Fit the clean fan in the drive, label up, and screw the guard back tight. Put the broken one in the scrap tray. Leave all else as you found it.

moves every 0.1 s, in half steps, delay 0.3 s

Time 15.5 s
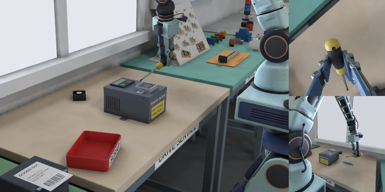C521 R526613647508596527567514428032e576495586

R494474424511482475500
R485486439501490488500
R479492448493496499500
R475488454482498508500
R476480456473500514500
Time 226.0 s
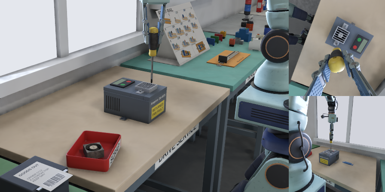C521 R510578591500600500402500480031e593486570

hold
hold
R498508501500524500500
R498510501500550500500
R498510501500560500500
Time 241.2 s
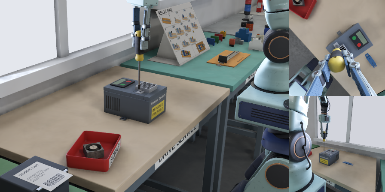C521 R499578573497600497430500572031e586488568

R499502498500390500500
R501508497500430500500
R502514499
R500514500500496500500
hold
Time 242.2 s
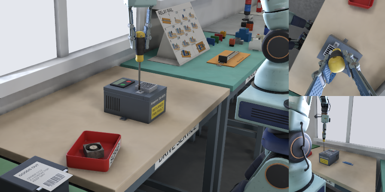C521 R499579572501600497404500471031e583489571

R500498500
R500506500
R500514500
R500514500
hold
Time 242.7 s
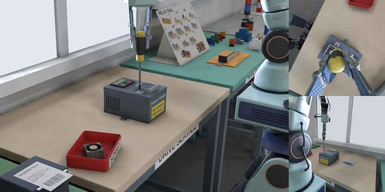C521 R499579572501600497404500471031e584489571

hold
R499506498
R499498498
R499496498
R499498498
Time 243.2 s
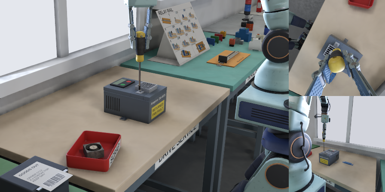C521 R499579572501600497404500471031e583489571

R500508500
R500514500
R500514500
hold
hold
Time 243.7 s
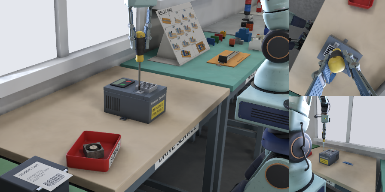C521 R499579572501600497404500471031e583489571

R499506503
R498498505
R498496505
R501498502
R500506500
R500514500
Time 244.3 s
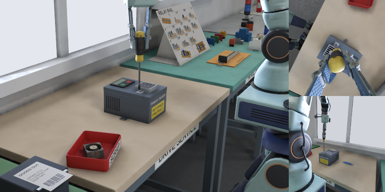C521 R498579572501600496404500471031e583489571

R500514500
hold
hold
R502506499
R505498498
R505496498
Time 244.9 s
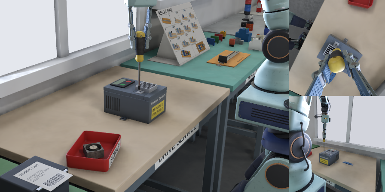C521 R499579572501600497404500471031e583489571

R502498499
R498508501
R498516501
hold
R500508500
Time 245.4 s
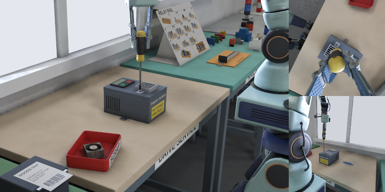C521 R499579572501600497404500471031e584489571

hold
hold
R500508500501548502500
R499508503501596502500
R499508503500612500500
R497508503500614500500
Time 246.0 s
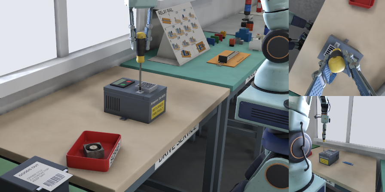C521 R499580572501600497403500476031e584489571

R498508501501614502500
R499508503503616501500
R499508503503614501500
R499508503501616502500
R499508503501614502500
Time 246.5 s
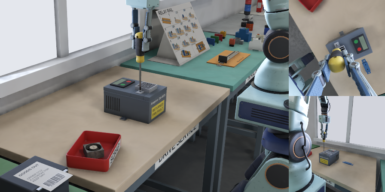C521 R500580572498600497431500572031e586488569

R499508503503616501500
R501508502503616501500
R501508502501616502500
R503508501500614500500
R500508500500614500500
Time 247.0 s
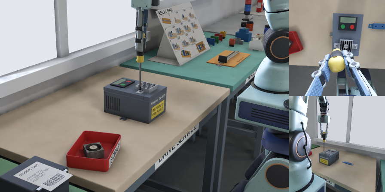C521 R500580573497600501531500595031e587487566

R499508498500616500500
R499508498500616500500
R498508496501616502500e491502484
R498508496501614502500
R498508496501616502500
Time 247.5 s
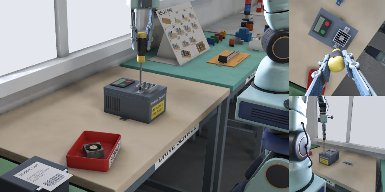C521 R500580573500600503599499517031e585488565

R497508499501616502500
R497508499501616502500
R495506498501602502500
R497496499501538502500
R498486501501466502500
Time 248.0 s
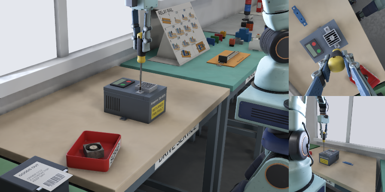C521 R500580572503600502562500421031e583488562

R501486502501418502500
R503494503500394500500
R502500504499384498500
R501500502499384498500
R501500502498382501500
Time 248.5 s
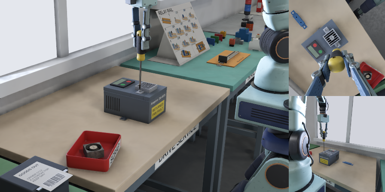C521 R500578572502600503570501429031e584488562

R499500503498382501500
R499500503500380500500
R499500503500382500500
R500500500500384500500
R498500501500382500500
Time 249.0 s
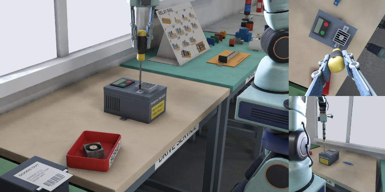C521 R500578572499600503595500532031e586487564

R498502501500382500500
R498502501500380500500
R498500501500382500500
R497500499500382500500
R499500498500382500500
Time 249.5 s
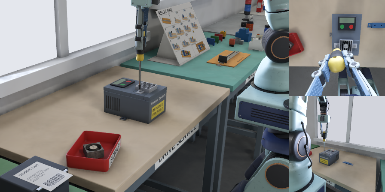C521 R500578573496600500513500599031e587487565

R499500498500382500500
R499500498500382500500
R499502498500382500500
R502502499500382500500
R502502499500388500500
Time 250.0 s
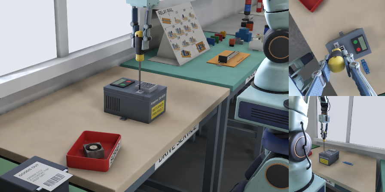C521 R499578573498600497416500555031e586488568

R500506500500430500500
R500514500
hold
R500514500500500500500
hold
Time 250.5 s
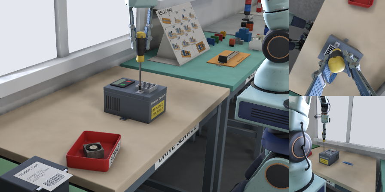C521 R499579572501600497404500472031e584488570

hold
R499504498
R499498498
R499496498
hold
R500506500
